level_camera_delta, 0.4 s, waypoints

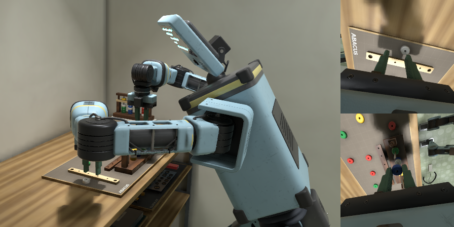R -98 398 1297, 1 100 1, 93 0 -36, 24. L -250 509 1064, 0 100 0, -94 0 35, 38. Base. Camera 573, 1 26 96, 100 -5 0

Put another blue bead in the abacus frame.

R491509478499499501476 L478518503500500501500 B500500500
